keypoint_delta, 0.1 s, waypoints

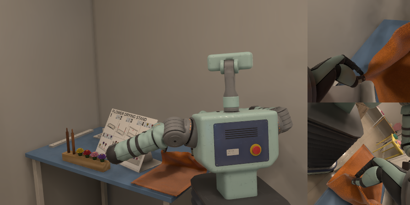R 209 654 1636, 8 98 16, -59 17 -79, 0, tips 12 31 106, 14 42 105, 5 38 53. L 46 652 1743, -8 96 25, -31 21 -93, 0, tips 13 -32 103, 15 -46 104, 6 -38 53. Base. Camera 746, -1 21 98, 100 2 0

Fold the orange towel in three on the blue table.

R474512462503498505503499506t503524490i505478489m500500500 L470516457511497519511493518t502483493i502516492m500501501 B501500501
